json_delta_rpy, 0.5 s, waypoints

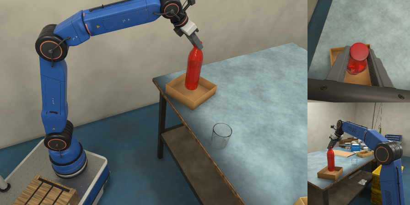R 671 -701 308, 46 -40 -79, -66 -75 0, 38. Camera -344 -860 856, 69 25 -68, 36 -93 1

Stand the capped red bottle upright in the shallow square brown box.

{"arm": {"position": {"x": -0.5, "y": 0.8, "z": -46.4}, "rotation": {"roll": -0.1, "pitch": 0.0, "yaw": 0.0}, "grip": 0.50}}
